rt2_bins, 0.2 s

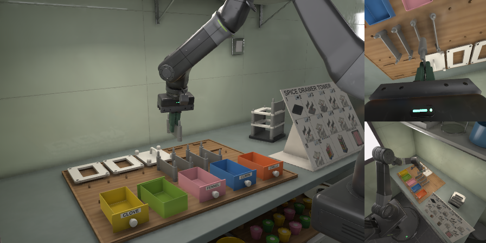R 646 164 156, 26 -7 -96, 27 96 1, 3. Base. Camera -141 702 410, 78 -57 -24, -59 -80 -3

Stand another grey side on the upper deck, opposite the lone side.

0 134 92 140 127 128 111 254 128 128 128
